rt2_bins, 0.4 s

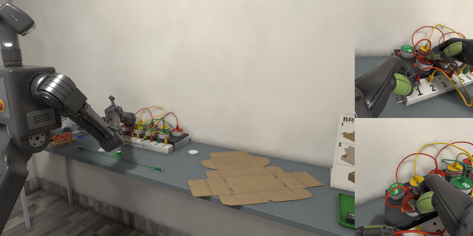R 644 13 897, 46 58 -68, 81 -58 5, 0, tips 17 39 124, 16 59 125, 7 45 63, -10 43 56, -22 42 51. L 584 81 854, 6 -77 -63, -99 2 -11, 0, tips 18 -37 124, 16 -57 126, 7 -45 63, -10 -43 56, -22 -42 51. Base. Camera -522 -1027 1339, 83 49 -26, 51 -86 0

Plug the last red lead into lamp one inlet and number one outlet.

0 128 128 131 128 128 127 254 128 128 128 128 128 128 128 128 128 128 128 128 128 128 128 128 128 130 127 127 128 255 127 132 130 126 123 131 128 128 128 128 128 128 128 128 128 128 128 128
